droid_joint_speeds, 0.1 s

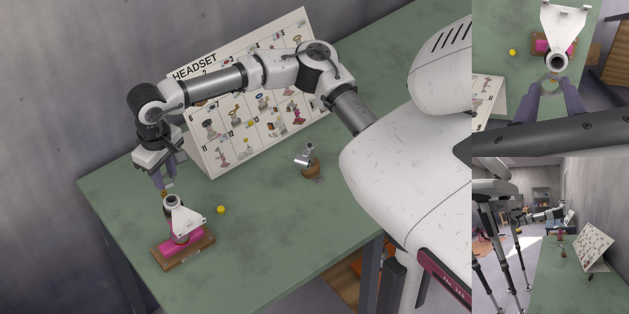R joints 12 99 -82 94 -80 97 -117, 670 313 235, 0 0 -100, -35 94 0, 33. Torso joints 667. Base. Camera -290 649 1398, 59 -31 -75, -56 -83 -9

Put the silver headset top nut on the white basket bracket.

[-0.03, -0.09, 0.08, 0.18, -0.05, 0.05, -1.58, 1.00, 0.000, 0.000, 0.000, 0.00]
